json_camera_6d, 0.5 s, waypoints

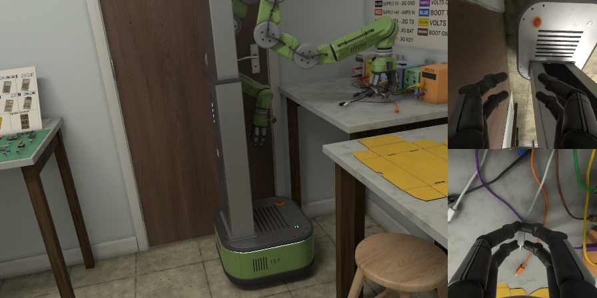R 634 -219 1584, 11 93 36, 99 -14 8, 0, tips 20 -7 145, 18 4 142, -18 7 144, -18 -13 146. L 168 -38 2077, -14 94 30, 19 33 -93, 50, tips 18 33 146, 18 -33 146, -18 -33 146, -18 33 146. Base. Camera 1305, -10 -93 -35
{"right": {"position": [0.634, -0.219, 1.584], "rotation": [-0.123, -0.343, 0.931, 0.987, -0.144, 0.077], "gripper": 0.000, "thumb": [0.020, -0.007, 0.145], "index": [0.018, 0.004, 0.142], "middle": [-0.018, 0.007, 0.144], "ring": [-0.018, -0.013, 0.146]}, "left": {"position": [0.168, -0.038, 2.077], "rotation": [0.972, 0.074, 0.224, 0.188, 0.326, -0.926], "gripper": 0.050, "thumb": [0.018, 0.033, 0.146], "index": [0.018, -0.033, 0.146], "middle": [-0.018, -0.033, 0.146], "ring": [-0.018, 0.033, 0.146]}, "base": [0.000, 0.000, 0.000]}

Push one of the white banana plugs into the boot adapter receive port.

{"right": {"position": [0.612, -0.188, 1.584], "rotation": [0.399, -0.363, 0.842, 0.911, 0.048, -0.410], "gripper": 0.000, "thumb": [0.018, 0.018, 0.129], "index": [0.018, -0.027, 0.121], "middle": [-0.018, -0.028, 0.120], "ring": [-0.018, 0.029, 0.118]}, "left": {"position": [0.169, -0.038, 2.077], "rotation": [0.972, 0.074, 0.223, 0.188, 0.326, -0.926], "gripper": 0.050, "thumb": [0.018, 0.033, 0.146], "index": [0.018, -0.033, 0.147], "middle": [-0.018, -0.033, 0.147], "ring": [-0.018, 0.033, 0.147]}, "base": [0.000, 0.000, 0.000]}
